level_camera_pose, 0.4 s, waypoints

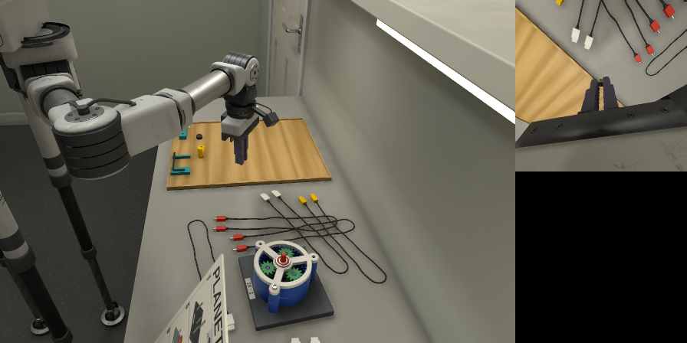R -29 512 762, 1 100 0, -39 0 -92, 9. Base. Camera 641, 1 59 81, 100 -2 0
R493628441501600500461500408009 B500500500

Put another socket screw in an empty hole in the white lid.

R512625407501600499443500418006
